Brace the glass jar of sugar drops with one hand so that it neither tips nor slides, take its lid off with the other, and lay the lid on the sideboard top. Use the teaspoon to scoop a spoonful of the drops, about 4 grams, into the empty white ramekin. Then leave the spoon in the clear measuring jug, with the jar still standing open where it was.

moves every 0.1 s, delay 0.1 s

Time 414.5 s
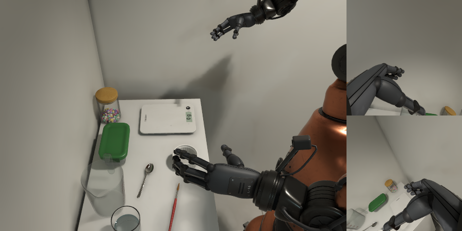C543 R542619479439540432439530573080t513490603i518589604m503590605r489590602e622536459 L514601336458528586590524536080t513510603i518411604m503411605r489410602e606540302

hold
Lt500501500i500498500
Lt500507497i500492496m500495498r500498499
Lt500514493i500486492m500490494r500492496
Lt499517489i500481487m500483488r500488493
Lt500514488i500485489m500487490r500483488
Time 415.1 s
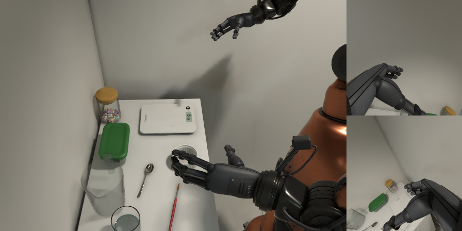C543 R542619479439540432439530573080t513490603i518589604m503590605r489590602e622536459 L514601336458528586590524536080t513523597i518399599m503401599r489403598e606540302

Lt500508492i500491492m500491493
Li500496495m500494495r500492493
Lm500496497r500496497
Lt500501499i500499499r500498498
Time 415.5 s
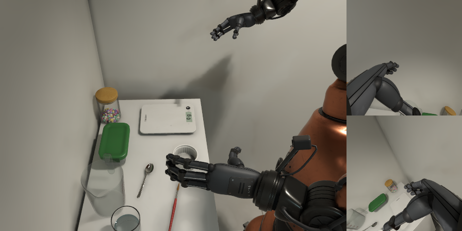C543 R542619479439540432439530573080t513490603i518589604m503590605r489590602e622536459 L514601336458528586590524536080t513530590i518391590m503390591r489390589e606540302

Rt500499500i500502500
Rt500493497i500508496m500505498r500502499
Rt499487493i500514492m500512493r500508496
Rt500482488i500521486m500517488r500515490
Rt500485489i500515489r500516489
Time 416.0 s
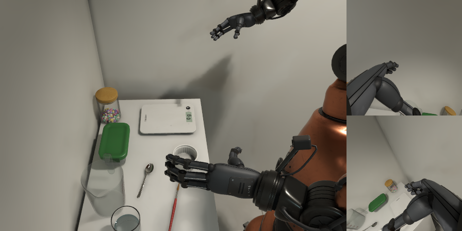C543 R542619479439540432439530573080t512481599i518597601m503597601r489595600e622536459 L514601336458528586590524536080t512531589i518390590m503390591r489389587e606540302

Rt501491492i500511491m500510492
Ri500507493r500508494
Ri500506494
Ri500504495
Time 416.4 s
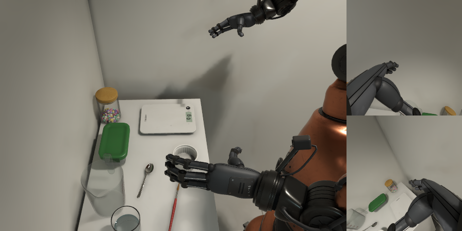C543 R542619479439540432439530573080t513469590i517609593m503610591r489610589e622536459 L514601336458528586590524536080t512531589i518390590m503390591r489389587e606540302

Ri500503496
R498502500500500499500i501502496
R494508501500499496500
R488516502500498492500
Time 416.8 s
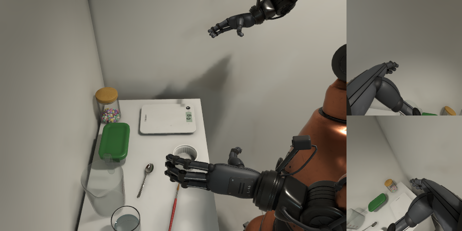C543 R541620479440542432439532573080t513469589i518611590m503610591r489611588e621536460 L514602336458528586590524536080t512531589i518390590m503390591r489389587e606540302

R482524503500498488500i500499500
R475530505502499485500
R467535507505500484500
R458536509508501485500e465521519
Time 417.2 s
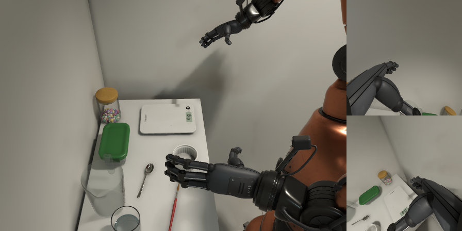C543 R531634481452556432445542573080t513469589i518610590m503610591r489611588e610542467 L514601336458528586590524536080t512531589i518390590m503390591r489389587e606540302

R450534511510504488500e463526518
R441529512513507493500e459529514
R432522509514509499500e457532510
R425513505514511506500e457535506
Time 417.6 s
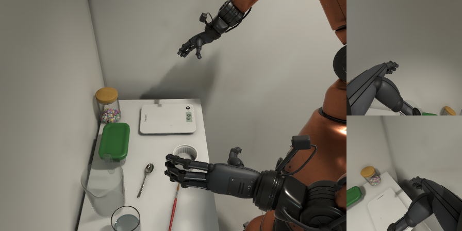C543 R505648486454572447456533584080t513469589i518610590m503610591r489611588e592554473 L514601336458528586590524536080t512531589i518390590m503390591r489389587e606540302

R423504500513513512500e459536502
R425495494511513518500e462536499
R431488489508513521500e465536496
R440484486505512523500e470534493
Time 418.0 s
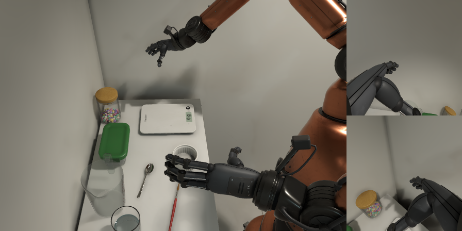C543 R472647485430565469468510594080t513469589i518610590m503610591r489611588e575570472 L514602336458528586590524536080t512531589i518390590m503390591r489389587e606540302

R452483485502510522500e475530492
R464483486501508520500e480525492
R475486489500506516500 L501499500
R485491493499503511500
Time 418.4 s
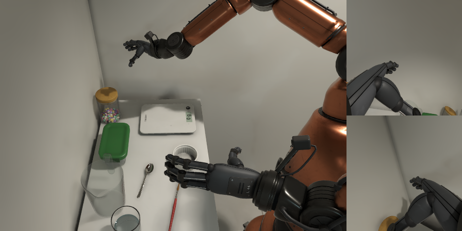C543 R454639479412542480478501598080t513469589i518610590m503610591r489611588e566581468 L514602336458528586590524536080t512531589i518390590m503390591r489389587e606540302

R493495496500502506500
R498498499500501502500
hold
hold
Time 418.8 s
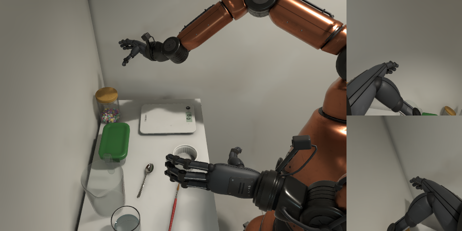C543 R452638478409537481480500598080t513469589i518610590m503610591r489611588e565583468 L514601336458528586590524536080t512531589i518390590m503390591r489389587e606540302

hold
R501502500 L500502500
R501507500e500507499 L500507500e500508500
R500513500e500513499 L500513500e501514500
R500518500e500518500 L500518500e501519500
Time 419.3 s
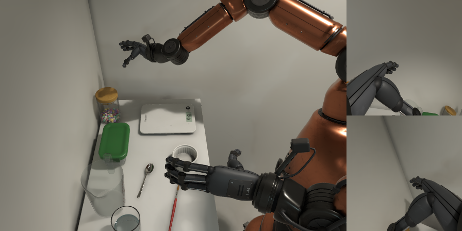C543 R452642478409537481480500598080t513469589i518610590m503610591r489611588e565586468 L514605336458528586590524536080t512531589i518390590m503390591r489389587e606544302

R500521500e500521500 L501521500e499520500
R501526500e499524500 L501525500e497523499
R500524500e499523500 L500524500e497522499
R500521500e500521500 L500521500e499521500
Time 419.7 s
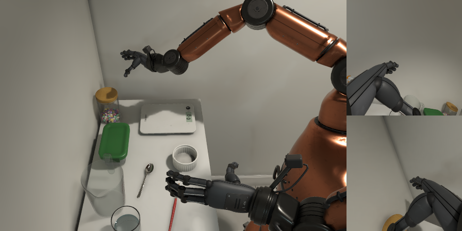C543 R452652478409537481479500598080t513469589i518610590m503610591r489611588e564596468 L514615336458528586590524536080t512531589i518390590m503390591r489389587e605553302

R500519500e500520500 L500520500e500520500
R501520500e500520500 L501520500e500520500
R500519500e500520500 L501519500e501520500
R500519500e500520500 L500519500e501520500
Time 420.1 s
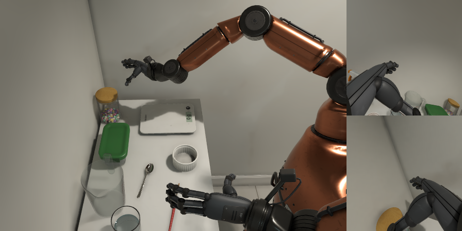C543 R452661478409537481479500598080t513469589i518610590m503610591r489611588e564605468 L514624336458528586590524536080t512531589i518390590m503390591r489389587e605562302

R501520500e500520500 L500520500e500520500
R501519500e500519500 L500519500e500520500
R500518500e500520500 L500519500e500520500
R500519500e500520500 L501519500e501520501
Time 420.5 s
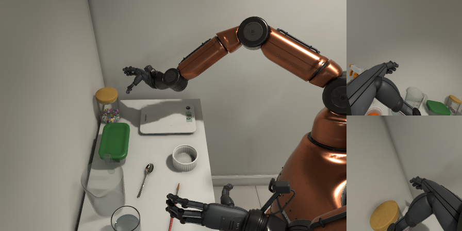C543 R452670478409537481479500598080t513469589i518610590m503610591r489611588e564614468 L514633336458528586590524536080t512531589i518390590m503390591r489389587e605571302

R500520500e500521500 L501520500e500520501
R500520500e500521500 L500520500e500521500
R500520500e500521500 L500520500e500521499
R500520500e500520500 L500520500e500520500
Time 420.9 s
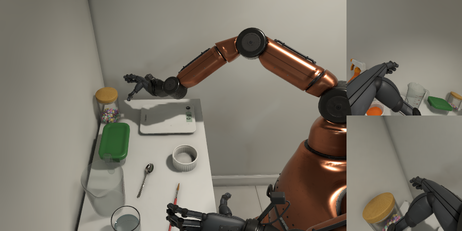C543 R452679478409537481479500598080t513469589i518610590m503610591r489611588e564623468 L514642336458528586590524536080t512531589i518390590m503390591r489389587e605580302

R501519500e500519500 L501519500e501519501
R501515500e501517500 L500515500e504518501
R500509500e501512500 L500509500e505514501
L501504500
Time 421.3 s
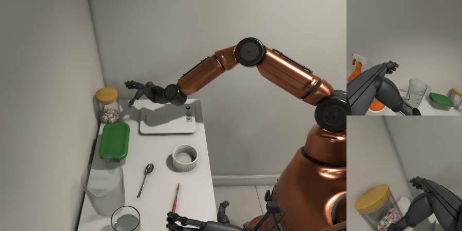C543 R452686478409537481480500598080t513469589i518610590m503610591r489611588e565630468 L514649336458528586590524536080t512531589i518390590m503390591r489389587e606588302

R500500500
hold
hold
hold
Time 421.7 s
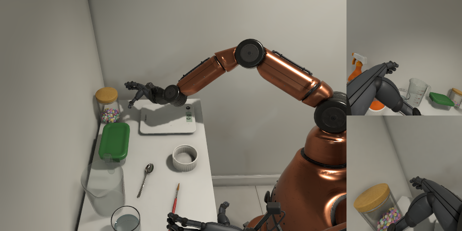C543 R452686478409537481480500598080t513469589i518610590m503610591r489611588e565630468 L514649336458528586590524536080t512531589i518390590m503390591r489389587e606588302

R491504497t500502502i500494504m500495504r500494504 L499499505497502502500t500498502i500506504m500504504r500505504
R481508494t500509508i500488509m500488509r500488509 L497499510493505504500t500496504m500505504
R476511492t500510508i500498501m500499500r500494505 L495499515489508505500t500496504i500505504m500505504r500505504
R477510494t500512507i500494503m500498500r500496503 L495498518487509506500t500497503i500504503m500505504r500504504
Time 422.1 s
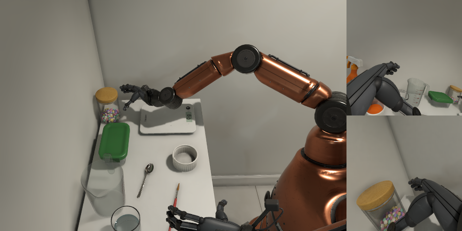C543 R445689476409537481479500598080t513475595i518602596m503603597r489603595e560636464 L513649340463535586591531527080t512528592i518395594m503394594r489394591e605588303

R479508495t500501500i500496503m500496503r500496502 L496498520486510507500t500498502i500503503m500504503r500504504
R481507496t499500500i500497502m500497503 L496498520486510507500t500498501i500503502
R484507496t500498499i500498502m500497503 L495498520486510507500t500497502r500502501
R486506497t500503503i500492505m500491506r500493504 L496498521486510507500t500498501
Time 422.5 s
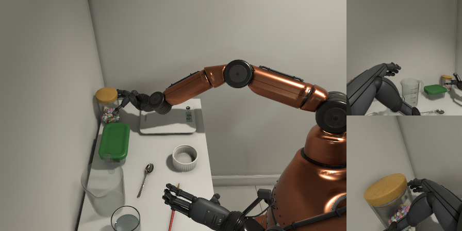C543 R437692474409537481479500598080t513479597i518600598m503601598r489599596e554646457 L511649349471549582589545505080t513525594i518399596m503398597r489397595e602588304

R492503498t500509505i500490506m500488507r500489506 L496498520485510507500t500494503i500505502m500503501
Rt500511505i500489506m500488505r500490505 L495497520485510507500t500501500i500500501m500500501
Rt500505503i500489504m500488503r500490502 L496497521486510506500t500495503i500502501m500502501
Rt500498499i500496501m500498500r500497501 L496498521486510506500t501484507i500508504m500505502
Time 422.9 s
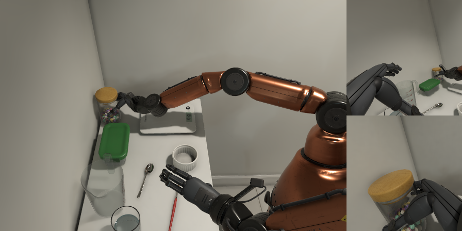C543 R435693473409537481479500598080t512486602i518590604m503587605r490587602e553649455 L510648358477564574583552481080t513522597i518400598m503399598r489398595e600588306

Rt501521504i500492502m500498500 L496498521486510507500t500500499i500499499m500499500
Rt502541505i499485503m500495501 L496498521486510507500t500505497i500496498m500498499
Rt503549502i499479503m500491501 L496498519487509507500
Rt502542501i499475504m500487501r500491502 L497498516489507506500
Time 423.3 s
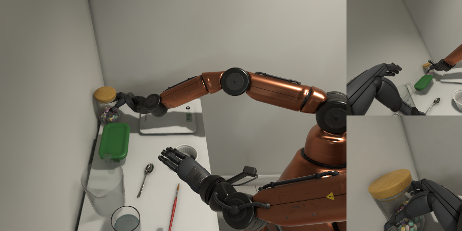C543 R435693473409537481479500598079t512497605i518589603m503588605r489589602e553649455 L508648366480576562573554458080t513521597i518400597m503399598r489398595e597589309

Rt502541498i499471504m500482500r500490502 L498498512492505504500
L499499507495503502500
Ri499472504 L500500503498502501500
hold
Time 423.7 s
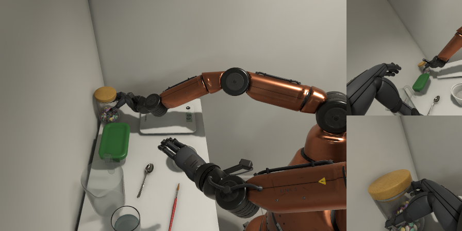C543 R435693473409537481480500598079t512495605i517587604m503586605r489587603e553649455 L507648370480580556568553449080t513522596i518399597m503399598r489398595e596589311

L500499500
hold
Rt503542499m500484500r501492501
hold
R501498500 L500500501
R506489500 L498501510496503502500
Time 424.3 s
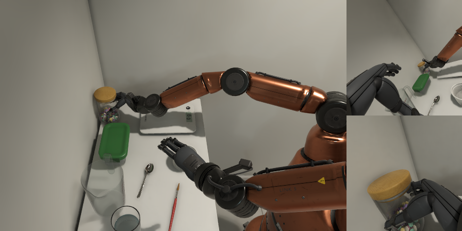C543 R435693473409537481479500598079t512494605i517587605m503586605r489586603e553649455 L507648370480580557568553449080t513522596i518399597m503399598r489398595e595589311

R513479500 L496503521492506504500
R522475499500498500500 L496505530489507505500
R531479495500496500500 L495505534487509506500
R542487491500493500500 L494506537487510507500
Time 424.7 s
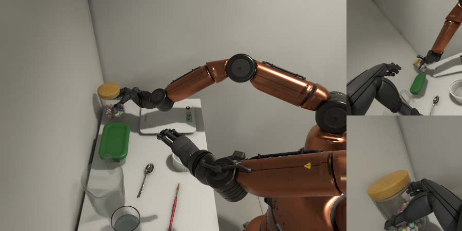C543 R444685472410538478477500597079t512494604i517587605m503585606r489585603e560634462 L505650382480587546558548434080t513522596i518399597m503399598r489398595e590590317

R549494487500491500500 L493506537487509507500
R552498484500490500500t502541499m501485500r501492501 L493505537486509507500
R550498481500489500500 L494505537486509507500
R546499475500489500500 L494506537486510507500
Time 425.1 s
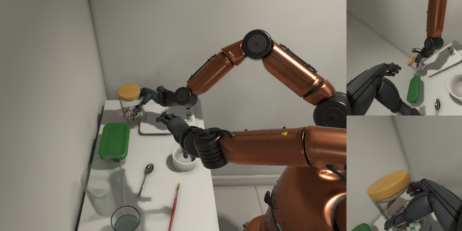C543 R466684465414538466463500593079t512493604i517586605m503585606r489585603e573621472 L501654398476592530542538418080t513522596i518399597m503399598r489398595e583591329

R540499469500489500500 L494506536487510507500
R531500462500490500500e512491505 L494506537487509507500
R523500457500490500500 L493506537486509507500
R517500454500490500500 L494506537486509507500
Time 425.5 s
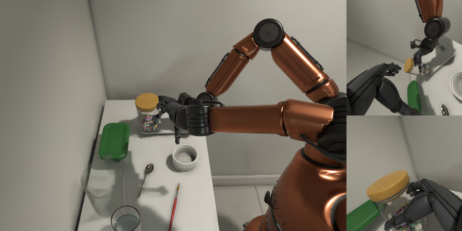C543 R481685449420538453450500586079t511493604i517586605m503584606r489585603e579616474 L498657413470594514526522406080t513522596i518399597m503399598r489398595e579595347

R512500454500491501500 L494507537487509507500
R509504462500493500500 L494506535488509507500e499518547
R507509473500495500500t503542500i500475503r500492501 L495506532488509506500e501519546
R504513486 L497504526491507505500e501517535
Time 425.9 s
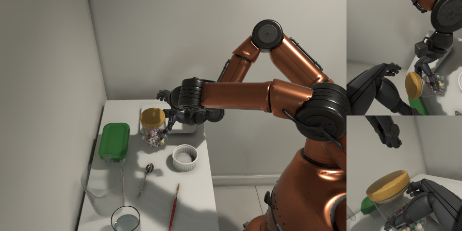C543 R485687432425538445441500580079t511493604i517586605m503584606r489585603e575617472 L495660428462593501511505401080t513522596i518399597m503399598r489398595e578602367

R502514495500499500500 L498502516494504503500
R501509499 L499501507
hold
L501499500
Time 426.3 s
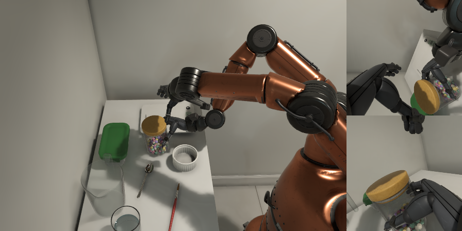C543 R485691431426538444440500580079t511493604i517586605m503584606r489584603e573620472 L494661433460592497507500400080t513522596i518399597m503399598r489398595e578606373

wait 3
L501499499
hold
hold
Rt503541500i500476503m501487500r501491501 L501499500
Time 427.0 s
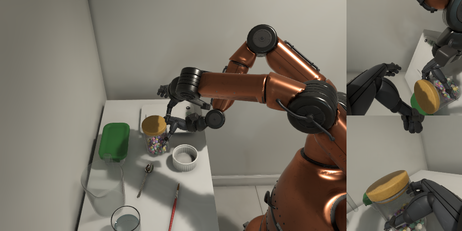C543 R485691431426538444440500580079t511493604i517586605m503584606r489584603e573620472 L494660433460592497507500400080t513522596i518399597m503399598r489398595e578606372

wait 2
R501499499
R501502499
R501504500
R500504501
R500505500
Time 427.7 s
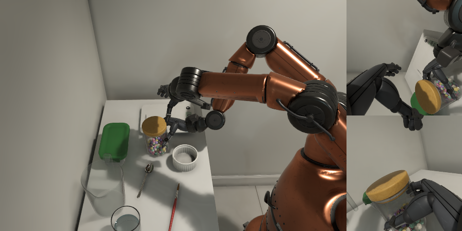C543 R486692431426538444440500580079t512493604i517586605m503584606r489584603e573622472 L494660433460592497507500400080t513522596i518399597m503399598r489398595e578606372

R500506500
R500499500500500500500
Rt500540500i499476503
hold
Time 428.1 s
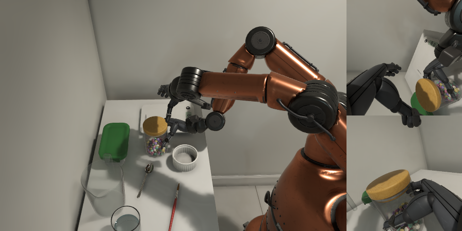C543 R486693431426537445440499580079t513493604i518586605m504584606r489583603e572622472 L494660433460592497507500400080t513522596i518399597m503399598r489398595e578606372

hold
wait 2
L499501500i500501501m500501501r500501501
R501499499500500499500 L495510499t500498501m500501500r500502501
Rt500540501m500487500r501491501 L490521498t500488505i500506503m500503501r500502501
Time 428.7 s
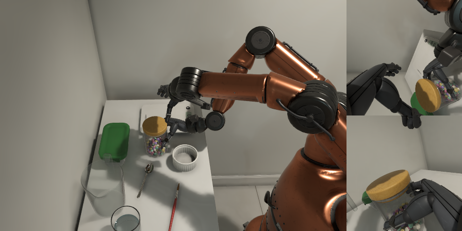C543 R486693431426537445440499580079t513493604i518586605m503584606r489583603e572622472 L494661433460592497507500400080t513522596i518399597m503399598r489398595e577607373

L487526497t500497502i500502501m500501500
L487526497t500491504i500506502m500503501
R500500500 L489521498t500505498i500498499m500500501
L492516499t500499501i500501501
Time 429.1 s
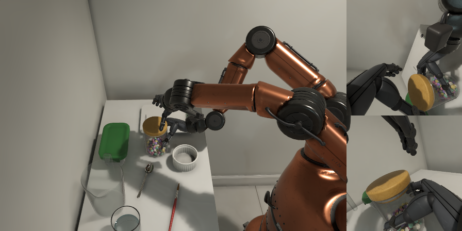C543 R486693431426538445440500580080t512492604i518585605m503584606r489583603e572622472 L488672431460592497507500400080t513515600i517405600m503402599r489400596e572614373

L494514499t500506498i500496499
L495512499i500498499
L497507499
L499502500
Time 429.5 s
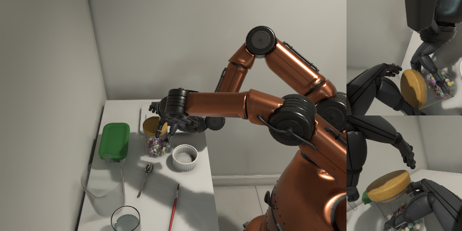C543 R486693431426538445440500580080t512492604i518585605m503583606r489583603e572622472 L486678431460592497507500400080t513520599i518401599m503401600r489400596e569617373

L500500500
Lt500497502i500506504m500506504r500505504
Lt500488506i500511507m500512506r500511506
Li500512507m500512505r500512505
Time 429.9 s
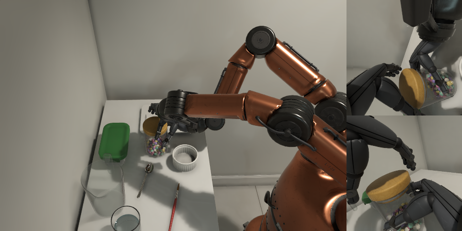C543 R486693431426538445440500580080t512492604i518585605m503583606r489583603e572622472 L486678431460592497507500400080t513519599i518403600m503404602r489402598e569618373

Lt500489504i500513504m500512502r500512503
Lt500495502i500502501m500499500r500505501
Lt501479504i500509502m500501500
Lt502461503i499517503m500506501
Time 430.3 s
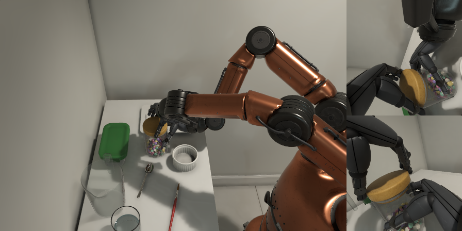C543 R486693431426538445440500580080t512492604i518585605m503583606r489583603e572622472 L486678431460592498507500400080t512511603i518412604m503413605r490414602e569618373

Lt502454500i499524504m500511501
Li499524503m500511501
Lt503455497i499531503m500517500r500506500
hold
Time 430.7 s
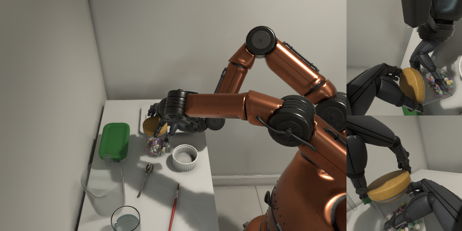C543 R486693431426538444440500580079t512492604i517585605m503584606r489583603e572622472 L486678431460591497507500400079t512505605i518413605m503413605r490415602e569617373

Li499530503
Rt501540501i500478503r501491501 Lt503454497r500501500
L500501501
L500496501
L500490501
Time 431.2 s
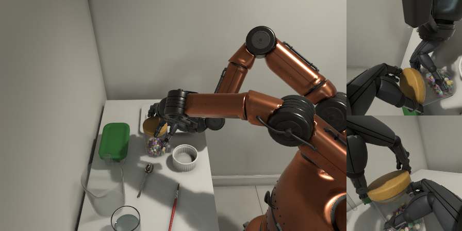C543 R486693431426538444440500580080t512492604i518585605m503584606r489583603e572622472 L486678431460592497507500400079t512505605i518413605m503414605r490420602e569617373

L501480500
L503476495
L509486480500502500500
L515500465500504500500e507470470
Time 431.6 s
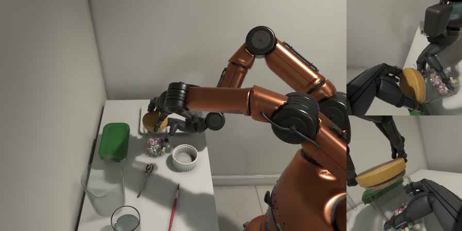C543 R485693431426538444440500580080t512492604i518585605m504584606r489583603e572622472 L487670427460592498506500400079t512505605i518413605m503414605r490420602e572612371

L519509457500505500500e506470461
Rt500530503i499483503m499490501r501493501 L520513455500505500500
Rt500510502i500494501m500497500r500498500 L521514455500505500500
Rt500499500i500501500m500501500r500501500 L521515454500505499500
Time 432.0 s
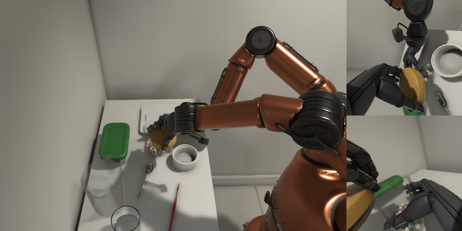C543 R486693431426538445440500580080t512491604i518586605m503584607r489583603e572622472 L496675408459591501498501400079t512505605i518413605m503414605r490420602e575600353

Rt500498499i500503499m500503499r500503500 L521515454500505499500
Rt501496499i500504499m500505499r500504500 L520515454499505500500
Rt500490494i500512493m500514493r500513495 L520514455499505500500
Rt500490494i500513492m500512495r500511495 L520515455500505499500
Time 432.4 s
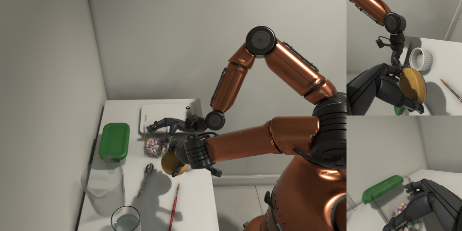C543 R486693431426538444440500580080t512484601i518592603m503591604r489589602e572622472 L505682388459591504491500400079t512505605i518413605m503414605r490420602e577596337

Ri500510493m500508496r500509495 L521516455500505499500e505498465
R501498501t501498499i500504497 L521518456500504499500
R507489505t501501501i500501498r500502499 L519521457500504500500t502455497m501517500
R513478509t501502501 L518523460500504500500
